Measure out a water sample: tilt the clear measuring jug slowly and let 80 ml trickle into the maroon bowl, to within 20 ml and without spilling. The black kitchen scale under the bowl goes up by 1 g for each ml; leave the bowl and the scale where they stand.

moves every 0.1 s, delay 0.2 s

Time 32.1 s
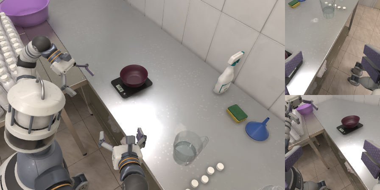C552 R484661334475537589595525517120e489678227 L441662392566567466452503412120e359669436

hold
R503501499
R507503499
R515505497501501499500
R524508495502501498500
R534511494503501498500
R542514493503502498500
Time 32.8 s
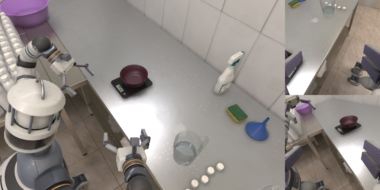C552 R489663333476536590596524516120e489679227 L441662392566567466452503412120e359669436

R548516491503503498500
R549516491503503497500
R550517491503503497500
R550517491503503497500
R551517491503503497500
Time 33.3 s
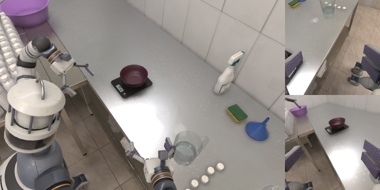C552 R512671328480532593597519515120e489683226 L441662392566566466452503412120e359669436

R550517491503503497500
R551517491504503497500
R550516491504503496500e514502517 Le499500500
R547518492503503497500
R544520492503503497500
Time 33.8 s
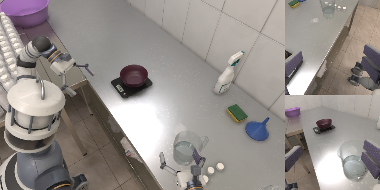C552 R539680322484526595598512513120e493683231 L441662392566566466452503412120e359669436

R536524493504504497500
R525530494504504497500
R512535494504503496500
R501540495504503496500
R494539495504503497500
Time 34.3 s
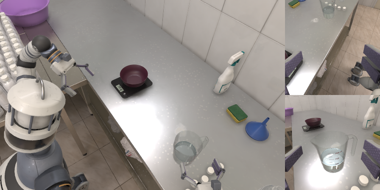C552 R558693318490520597599506509120e500687239 L441662392566567466452503412120e359669436

R492533496503503498500
R493526497502502498500
R495517498
R497510499501500500500
hold
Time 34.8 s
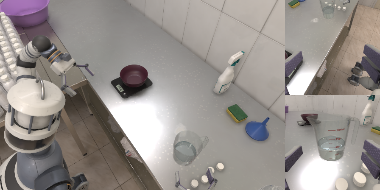C552 R555711316496515599600500505120e496699233 L441662392566567466452503412120e359669436

hold
hold
hold
hold
R500501504
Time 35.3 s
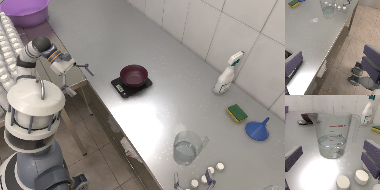C552 R555712316496514599600500505120e495701233 L441662392566567466452503412120e359669436

R499503509
R498505516
R498506522
R499507526
R498507528
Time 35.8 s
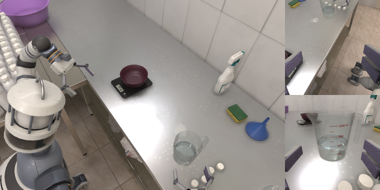C552 R554714321495514599600500505120e496702234 L441662392566567466452503412120e359669436

R498506526
R498505523500501500500
R499505520
R499504518
R499503517
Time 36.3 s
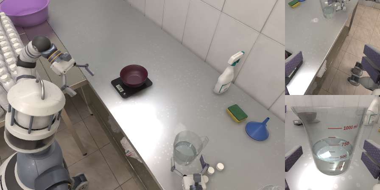C552 R553717335496514599600500504120e499705240 L441662392566567466452503412120e359669436

R499502517
R500502516
R499503514
R499502509
R500501506
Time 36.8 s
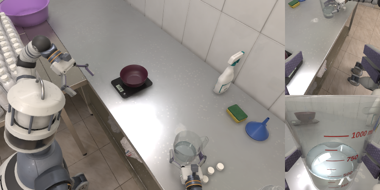C552 R553718343496514599600500504120e502707245 L441662392566567466452503412120e359669436

hold
hold
R500500499500500500482
hold
hold
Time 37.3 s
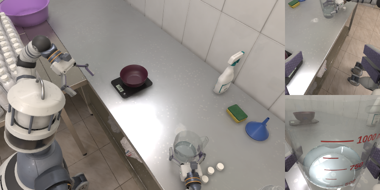C552 R553719346496514599600500504120e503708247 L441662392566567466452503412120e359669436

hold
hold
hold
hold
hold
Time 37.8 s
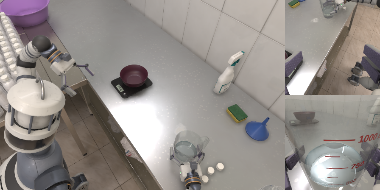C552 R553719346496514599600500504113e503708247 L441662392566567466452503412120e359669436

R500498500
R500494500
R500488500
R500482500
R499480500
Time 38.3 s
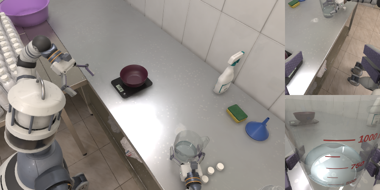C552 R553718346496514599600500504113e503707247 L441662392566567466452503412120e359669436

R499481500
R500485500
R500491500
R500495500
R500498500
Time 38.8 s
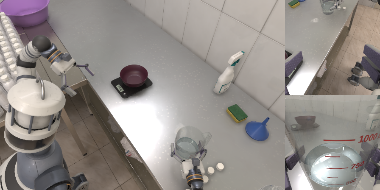C552 R553709346496514599600500504113e503704246 L441662392566567466452503412120e359669436

hold
hold
Re499506501
Re499510502
Re499511503
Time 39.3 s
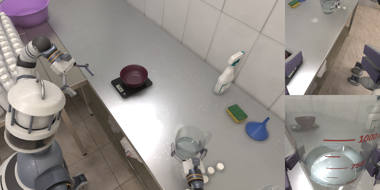C552 R553709346496514599600500504113e503704246 L441662392566567466452503412120e359669436

Re499512503
R499497501
R498496504500501500500
R498489507500503500500e500500501
R496485512500504500500e501497501
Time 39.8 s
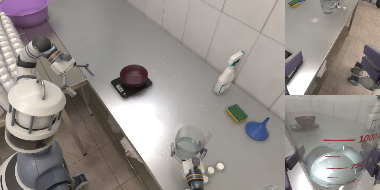C552 R553709346496514599600500504113e503709248 L441662392566567466452503412120e359669436

R495479519500506499500
R493476526500508499500
R492473531500510499500
R490475537500512499500
R490480538500512499500
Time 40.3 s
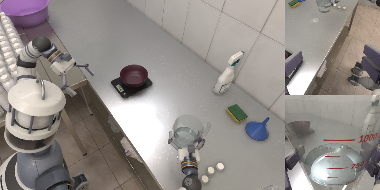C552 R551699357507514599600500493113e504706249 L441662392566567466452503412120e359669436

R491486534501510499500e507478515
R492491530500508499500
R491494529500507498500
R491495532500508497500
R491495535500509497500
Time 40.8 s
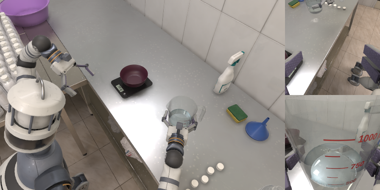C552 R547692375526514596597498474113e508694256 L441662392566567466452503412120e359669436

R492496539500510497500
R491497543500510496500
R491498547500511495500
R491499549499511494500
R491501547499510494500
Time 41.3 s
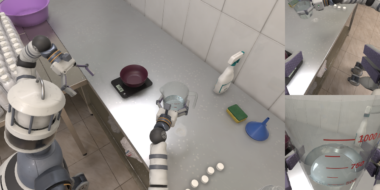C552 R542690396543512590590492458113e511699277 L441662392566567466452503412120e359669436

R490502545498508493500
R491503544497508492500
R491503544497507491500
R491504542497507491500
R492505540497506492500
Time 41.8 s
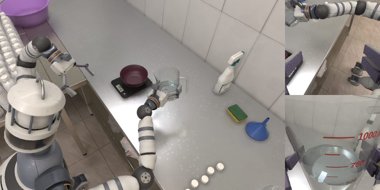C552 R538691422558509581580479444113e504702307 L441662392566567466452503412120e359669436

R493504536497505492500
R494502529497505493500
R495502521497504495500
R496501514498502497500
R498500507499501498500
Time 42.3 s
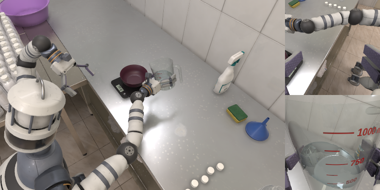C552 R535694441567504574571466438113e488699330 L441662392566567466452503412120e359669436

R499499502499501498500
R500499500
hold
hold
R500499499
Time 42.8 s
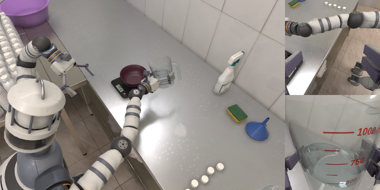C552 R535694444568503573569464437113e481697336 L441662392566567466452503412120e359669436

R500500499499499499500
R500504499497498498500
R499508498496498497500
R498511498496498496500
R497513499495497495500
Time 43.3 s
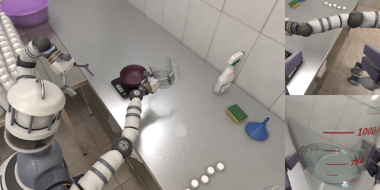C552 R535695444567504574569461440113e482697335 L441662392566567466452503412120e359669436

R498515499494496494500
R497516499494496494500
R496516499494496494500
R495515499495496493500
R495511499495496493500
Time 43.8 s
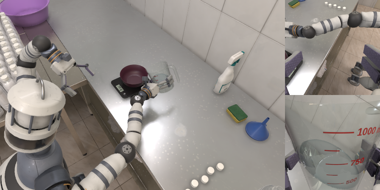C552 R533703443563505577568450447113e486701332 L441662392566567466452503412120e359669436

R496507499494496494500
R496501500494497495500
R496497500495497494500
R496496500496497495500
R496496500497497496500
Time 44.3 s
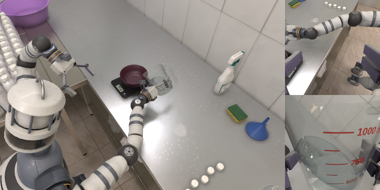C552 R531708443558506581565436459113e488702329 L441662392566567466452503412120e359669436

R497497500498498497500
R498497500499499498500
hold
hold
hold
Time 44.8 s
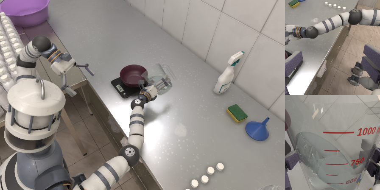C552 R529707443555506583562430464113e490701328 L441662392566567466452503412120e359669436

hold
hold
hold
hold
hold
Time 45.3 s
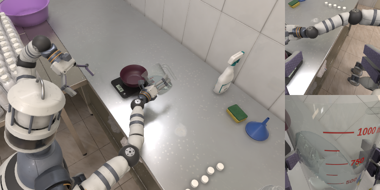C552 R529707443555506583562430464113e490701328 L441662392566567466452503412120e359669436

hold
R499498500499500499500
R499498500498500497500
R498497501498500496500
R497496501498500496500
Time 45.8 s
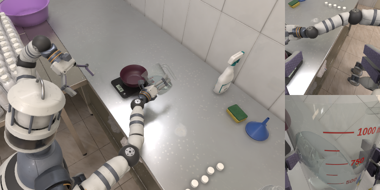C552 R529707443555506583562430464113e490701328 L441662392566567466452503412120e359669436

R496495502497500495500
R496496502497500495500
R497497501497500496500
R497497501498500496500
R497496501498500497500
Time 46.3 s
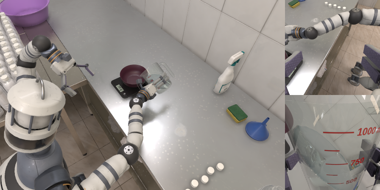C552 R528706444556505583555423468113e489699329 L441662392566567466452503412120e359669436

R498497501498500497500
R499497500
R499497500499500498500
R499497500499500498500
hold
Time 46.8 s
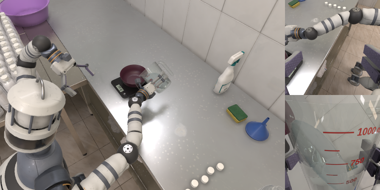C552 R527704445556505583551419470113e489698330 L441662392566567466452503412120e359669436

R500499500499500499500
R499498500
R499498500499500499500
R499498500499500498500
hold
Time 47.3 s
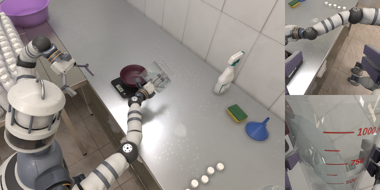C552 R526704445556505583549418472113e489697330 L441662392566567466452503412120e359669436

R499498500
R499497500499500499500
hold
R499498500499500498500
hold
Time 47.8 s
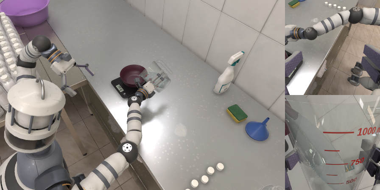C552 R526703445556505583547416473113e488696330 L441662392566567466452503412120e359669436

R499498500
R499498500500500499500
hold
R500499500
hold
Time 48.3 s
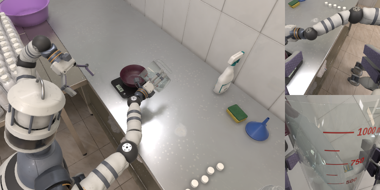C552 R526703445556504583545415474113e488696330 L441662392566567466452503412120e359669436

R500499500499500500500
hold
hold
hold
hold
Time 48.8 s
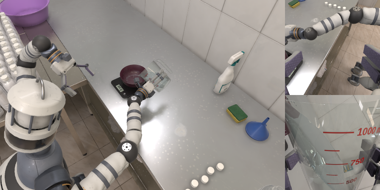C552 R526703445556505582545415474113e488696330 L441662392566567466452503412120e359669436

hold
hold
hold
R499498500500500499500
hold
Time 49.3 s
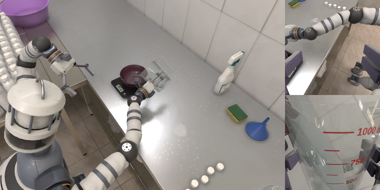C552 R526703445556505582545415474113e488696330 L441662392566567466452503412120e359669436

hold
R500498499499500499500
hold
hold
hold
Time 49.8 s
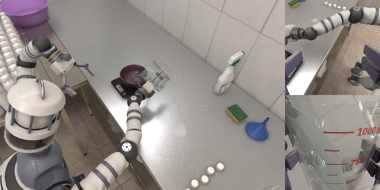C552 R526703445556505582544414475113e488696330 L441662392566567466452503412120e359669436

hold
hold
hold
hold
hold
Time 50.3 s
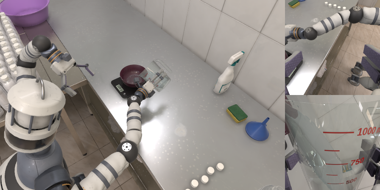C552 R526703445556505582544414475113e488695330 L441662392566567466452503412120e359669436

hold
hold
hold
hold
hold
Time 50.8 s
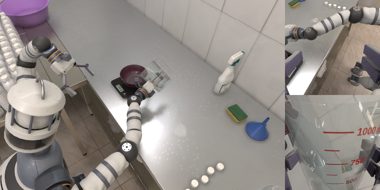C552 R526703445556505582544414475113e488695330 L441662392566567466452503412120e359669436

hold
hold
R500499500500500499500
R500498500
R499498500499500499500
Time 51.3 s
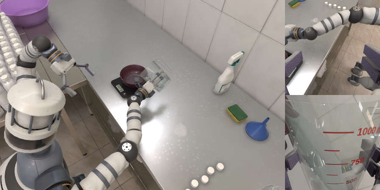C552 R526703445556505582544414475113e488695330 L441662392566567466452503412120e359669436

hold
hold
hold
hold
hold
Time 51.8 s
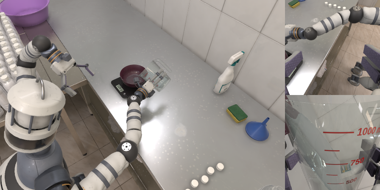C552 R526702445557505582542413476113e488695330 L441662392566567466452503412120e359669436

hold
hold
hold
hold
hold
